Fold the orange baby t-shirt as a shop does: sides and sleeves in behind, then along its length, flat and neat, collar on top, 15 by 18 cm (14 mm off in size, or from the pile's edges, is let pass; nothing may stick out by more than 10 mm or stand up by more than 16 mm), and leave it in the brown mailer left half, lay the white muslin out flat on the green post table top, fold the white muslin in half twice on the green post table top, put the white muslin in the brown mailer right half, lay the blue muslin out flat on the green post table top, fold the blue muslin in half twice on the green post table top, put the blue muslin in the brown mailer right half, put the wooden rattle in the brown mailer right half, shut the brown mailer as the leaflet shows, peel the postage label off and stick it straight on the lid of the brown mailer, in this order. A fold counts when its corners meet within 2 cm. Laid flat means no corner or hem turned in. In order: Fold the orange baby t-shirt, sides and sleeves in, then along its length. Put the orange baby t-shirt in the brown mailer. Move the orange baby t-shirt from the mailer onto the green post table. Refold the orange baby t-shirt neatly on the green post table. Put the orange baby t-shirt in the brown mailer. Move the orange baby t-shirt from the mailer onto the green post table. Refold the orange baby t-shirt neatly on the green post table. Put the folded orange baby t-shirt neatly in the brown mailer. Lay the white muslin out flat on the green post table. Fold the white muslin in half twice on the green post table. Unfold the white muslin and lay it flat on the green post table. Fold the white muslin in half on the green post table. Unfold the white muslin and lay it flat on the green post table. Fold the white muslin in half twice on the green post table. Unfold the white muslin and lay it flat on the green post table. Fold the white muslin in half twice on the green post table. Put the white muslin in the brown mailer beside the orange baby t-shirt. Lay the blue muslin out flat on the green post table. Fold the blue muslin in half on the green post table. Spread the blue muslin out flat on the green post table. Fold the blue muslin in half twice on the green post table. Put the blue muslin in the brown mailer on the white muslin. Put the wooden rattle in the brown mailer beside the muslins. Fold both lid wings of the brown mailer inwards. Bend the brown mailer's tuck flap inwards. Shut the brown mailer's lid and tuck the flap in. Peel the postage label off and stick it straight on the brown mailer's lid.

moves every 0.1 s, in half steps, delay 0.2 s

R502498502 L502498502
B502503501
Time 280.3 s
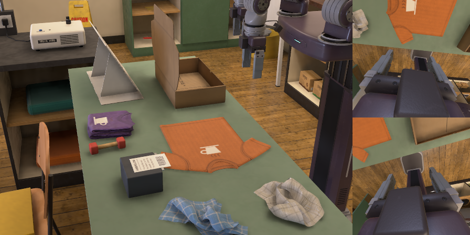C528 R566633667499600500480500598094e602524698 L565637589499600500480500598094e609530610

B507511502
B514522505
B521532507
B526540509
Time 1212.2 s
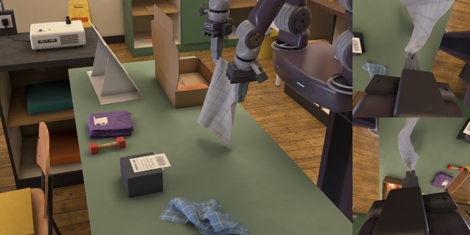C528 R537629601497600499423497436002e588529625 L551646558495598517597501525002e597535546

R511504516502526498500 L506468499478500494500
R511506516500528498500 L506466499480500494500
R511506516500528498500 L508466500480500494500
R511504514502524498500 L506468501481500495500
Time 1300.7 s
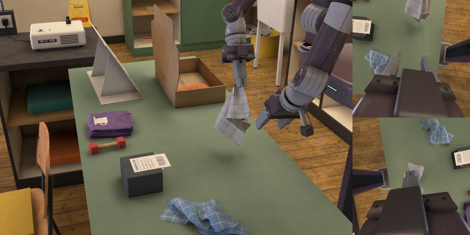C528 R554637563510581443404493473002e596543614 L566646515475580555596513525057e615545508

R505474503490498500500 L501488516
R504484501
R504494501498500498500
hold
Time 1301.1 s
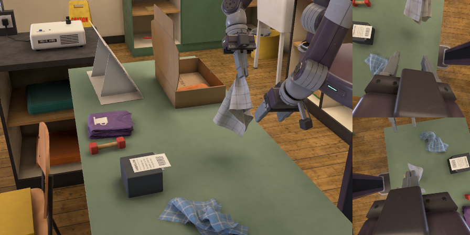C528 R555631563510577436404490474002e599541617 L566643519474579556596513525060e616544510

hold
hold
hold
R502500500
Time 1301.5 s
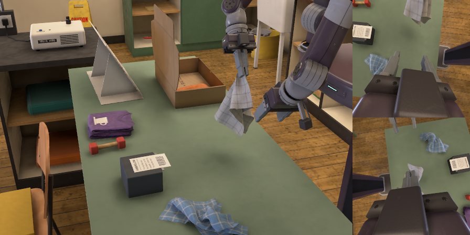C528 R555631563510576436404491474002e598541617 L566643518474578557596513525060e616544510

hold
hold
hold
hold
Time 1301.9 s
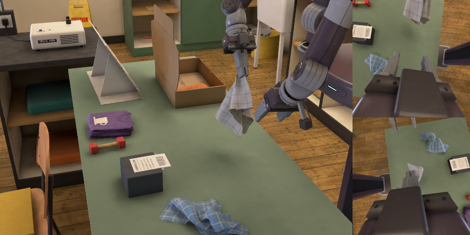C528 R555631563510576436404491474002e598541617 L566643518474578557596513525060e616544510

hold
hold
hold
hold
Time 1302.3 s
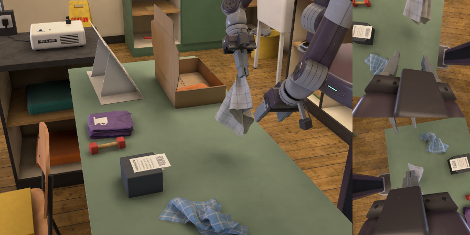C528 R555631563510576436404491474002e598541617 L566643518474578557596513525060e616544510

hold
hold
R501498504507500503500 L502500502
R501496506515502503500 L500504502
R501492506521502504500 L500506502
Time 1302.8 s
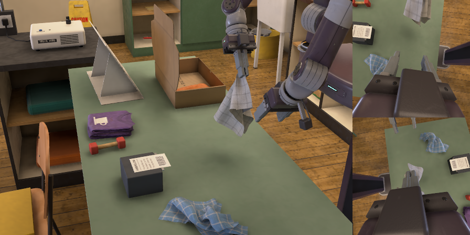C528 R555631563510577437404491474002e599541617 L566643518474578557596513525060e616544510

R500492508524502508500 L502506502
R498490511528502509500 L503506504
R500490510532502508500 L501508504
R498492511534502510500 L501508504
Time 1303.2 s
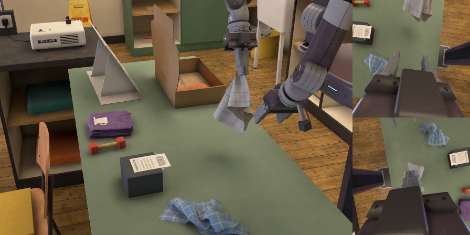C528 R555630565506586450404491474002e602538615 L566645519474578557596513525060e615545509

R498492511532506510500 L501508504
R498494509523516504500 L501506504
R500496508512526500500 L501506504502500500500
R500496508508532499500 L501506506
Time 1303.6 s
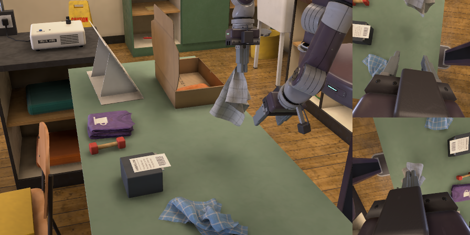C528 R554628567498596472403491476002e605535612 L566647519475578557596513525060e614546509

R500496508508534499500 L501504506
R500496508508534499500 L501504506
R500496508508532499500 L501504504
R500496508507532497500 L501504504
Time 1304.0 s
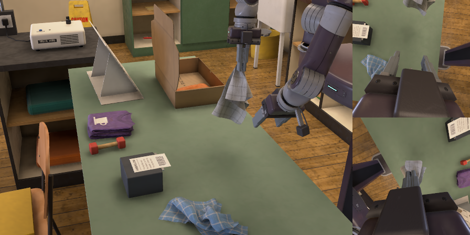C528 R553628568493598480400493500002e606534612 L566649520475578557596512525060e613548509

R500496508507534497500 L501504504502500500500
R500498508508534499500 L501504506
R500498508506532499500 L501506506
R502496510506532499500
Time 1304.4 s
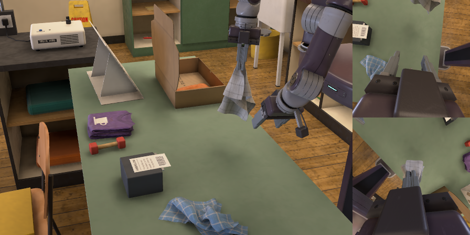C528 R553627569491599487403495525002e606534610 L565650521475578558596512525060e612549508

R502496510508534499500 L501504504500502500500
R501498508507534497500 L501504506
R501500506506532497500 L501504506500500500500
R501500506502534498500 L501506504
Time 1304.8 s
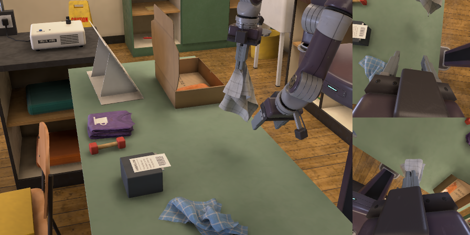C528 R552627571490599495413494549002e606534609 L565651521476577558596512525060e611550508

R501498506498534500500 L501506504502500500500
R501498506498534500500 L501504506
R501498506498534498500 L501504506
R501498506496534499500 L501506506
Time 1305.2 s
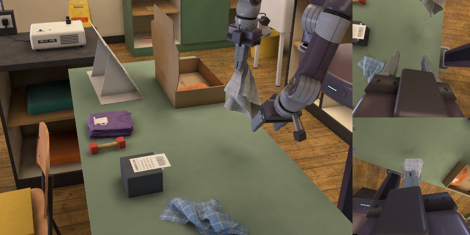C528 R552627572491600498428495569002e606535609 L565653522476577559596511525060e610551508

R501498504496532501500 L501506506
R501498504498532500500 L501506506
R501498506498534498500 L501506506500500498500
R501498506496534499500 L501506506
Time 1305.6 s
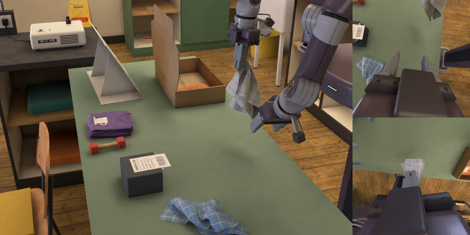C528 R552627573491600498449497586002e606535609 L565655523476577559596511525060e609552508

R501500504496534501500 L501504506502500500500
R503500504498534500500 L501504506
R503498504498530498500 L501504504
R503498504498518498500 L501502504
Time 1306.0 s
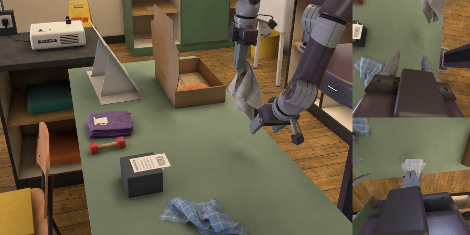C528 R552627573491600498473500596002e606535609 L565656524477577560596510525060e608553508

hold
hold
hold
hold
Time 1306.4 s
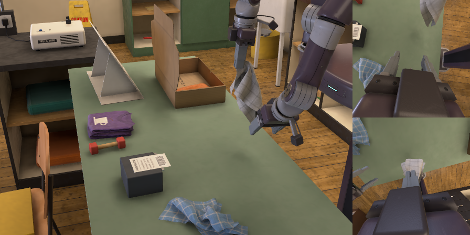C528 R552627574491600498484501599002e606534610 L564657525477577560596510525060e608553508

R500498502500504500500 L500500502
R500498502498516500500 L501502504
R501500504498528500500 L501504506
R501500506498532500500 L501504508
